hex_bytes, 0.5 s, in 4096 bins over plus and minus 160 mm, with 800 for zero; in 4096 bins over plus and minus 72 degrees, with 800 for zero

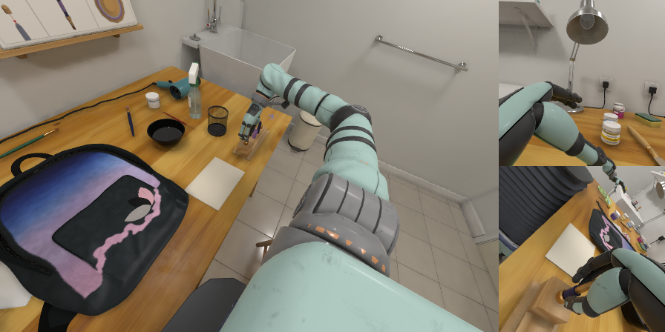R 74 434 507, 0 100 0, -59 0 -81, 20, tips 12 23 105, 20 55 105, 6 55 105. L -455 410 -310, -30 43 85, 91 41 11, 81, tips 13 10 103, 18 -89 104, 3 -89 105. Base. Head -55 43. Camera 530, 14 76 64, 98 -18 0

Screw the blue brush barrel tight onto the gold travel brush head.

800800800800800800E7B80C8537F48017BA8047F47CA7F5800800800800800800000800800800800800800800800800800800800800800
